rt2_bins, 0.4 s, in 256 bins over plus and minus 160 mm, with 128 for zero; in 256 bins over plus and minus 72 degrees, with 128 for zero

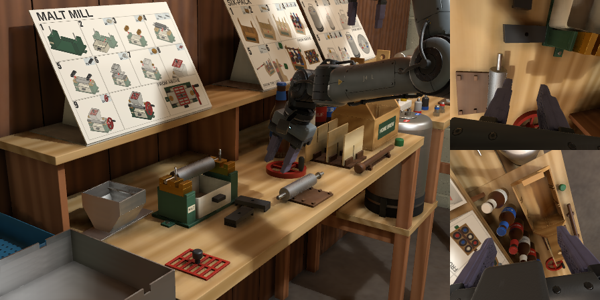R 396 -419 1174, 2 2 -100, -98 22 -2, 94. L 312 232 898, 37 -1 -93, 93 -2 37, 39. Base. Camera -347 1329 1332, 57 -76 -30, -80 -60 0

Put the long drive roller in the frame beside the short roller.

0 128 128 128 128 128 128 0 99 88 110 128 139 128 150 128 128 128
